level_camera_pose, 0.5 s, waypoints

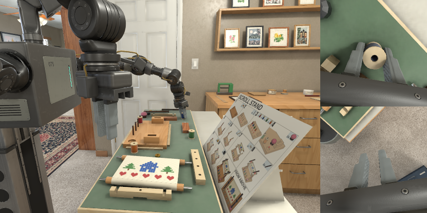R -110 135 336, -1 100 0, 82 0 -57, 18. L 159 360 1167, 24 96 11, 43 0 -90, 31. Base. Camera 399, 0 24 97, 100 1 0
R473534334499600500582500443018 L540590542524596511543500410031 B500500500

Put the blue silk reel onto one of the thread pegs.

L528575533520597513557499418000
